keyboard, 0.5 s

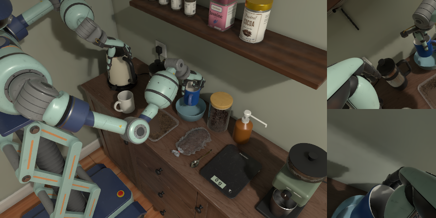R 105 801 941, 0 100 1, 88 -1 48, 72, tips 15 -1 125, 23 86 126, 5 87 126, -10 43 56. L -219 635 945, 0 100 0, -73 0 -68, 96, tips 15 12 123, 21 -106 124, 4 -106 125, -13 -107 122. Camera 950, -3 70 71, 100 4 0

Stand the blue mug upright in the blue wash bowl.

R> a2 f53 s1 x15
